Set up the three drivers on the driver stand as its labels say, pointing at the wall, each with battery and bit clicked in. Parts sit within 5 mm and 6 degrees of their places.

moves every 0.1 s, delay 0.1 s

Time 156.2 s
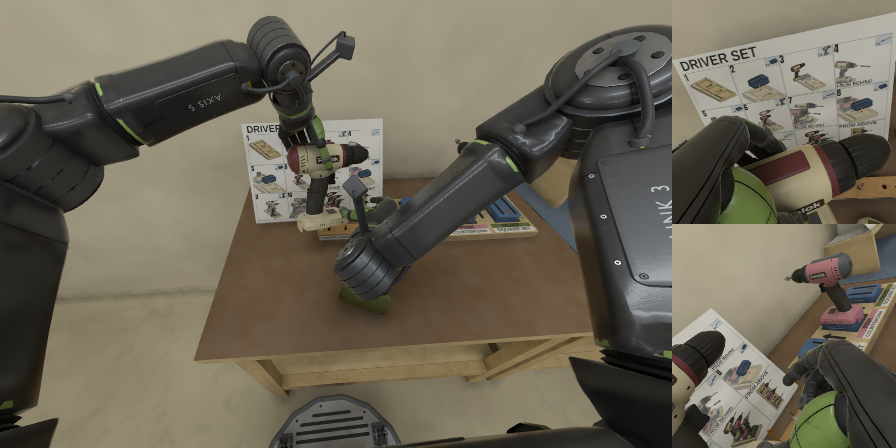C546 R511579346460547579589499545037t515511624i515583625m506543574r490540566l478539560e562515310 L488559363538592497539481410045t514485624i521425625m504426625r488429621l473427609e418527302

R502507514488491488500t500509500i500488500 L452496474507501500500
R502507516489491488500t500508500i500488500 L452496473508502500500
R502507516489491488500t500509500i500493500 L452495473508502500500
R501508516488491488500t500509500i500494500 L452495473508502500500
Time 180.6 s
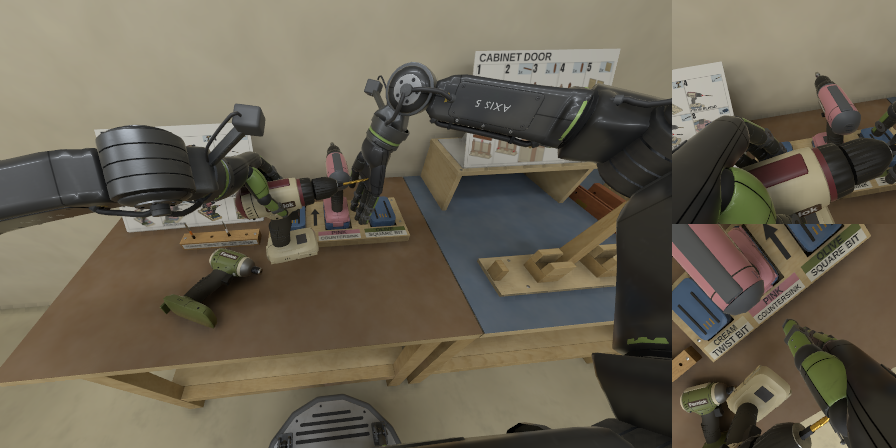C546 R494569343415548477544588520029t555604574i526642600m504654602r482645597l460621588e588526307 L472563336548585522526510404045t511486624i520426625m503427625r486430622l471427609e383537281

hold
R499500499
R504501501
R508502503
R509502504l500499501
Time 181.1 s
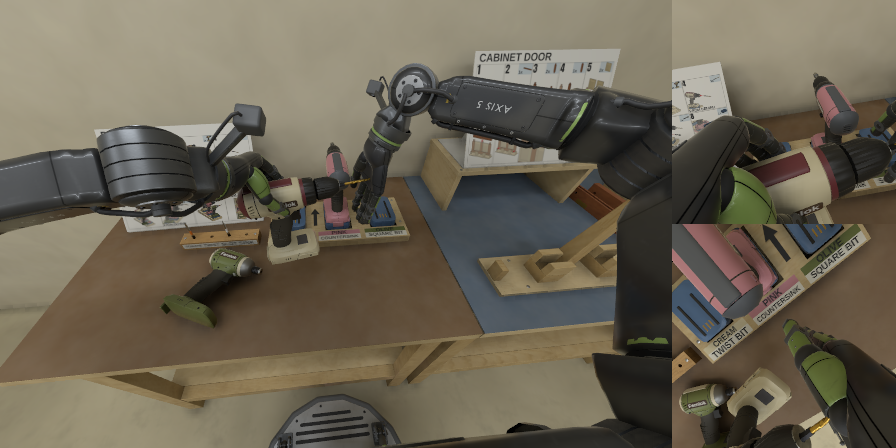C546 R495570344415548477544588520029t555604574i526642599m504654602r482645597l460621588e589527306 L473563336548585522526510404045t513486624i521426625m504427625r486430622l472428609e383537281

R507501502l500502497 Lt505452483r502506498
hold
hold
hold
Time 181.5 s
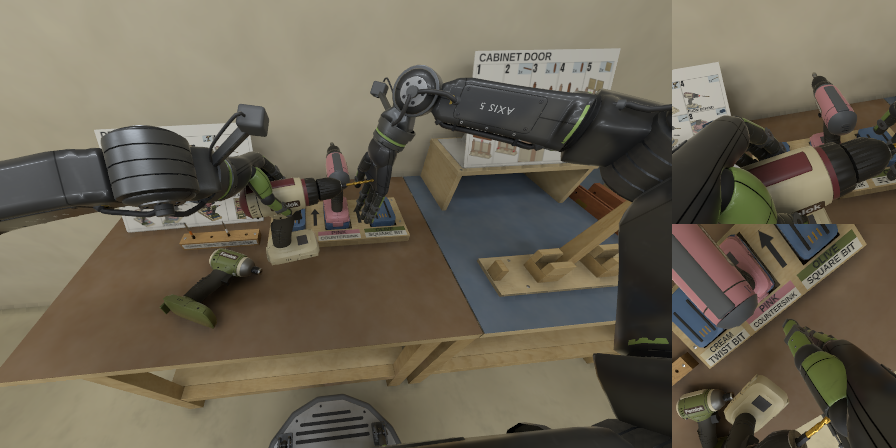C546 R497570345415548477544587520029t555604574i526642599m504654602r482645597l461620589e589528306 L473563336548585522526510404045t513486624i521426625m504427625r487430622l472429609e383537281

R506498501
R513498503
R522499505 L500496499500499500500
R529499505501500500500e514501492 L500496500500498500500
